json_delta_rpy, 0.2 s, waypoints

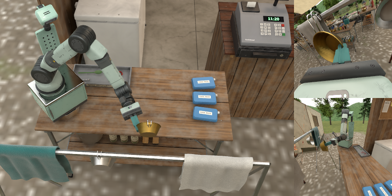R 595 116 353, 93 -34 -14, -36 -91 -20, 2. Camera 1182 -357 1610, -44 40 -80, 66 75 0

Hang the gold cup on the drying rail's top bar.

{"arm": {"position": {"x": 32.6, "y": -40.5, "z": 11.5}, "rotation": {"roll": -2.2, "pitch": -4.5, "yaw": -1.7}, "grip": 0.00}}
